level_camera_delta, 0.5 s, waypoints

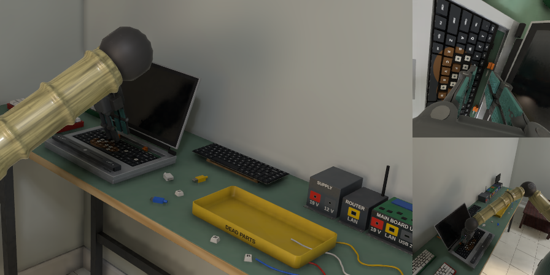R -223 721 1850, 23 95 22, 65 -32 69, 29. Camera 779, 3 37 93, 100 -7 0

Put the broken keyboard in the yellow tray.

R500510456473500526583
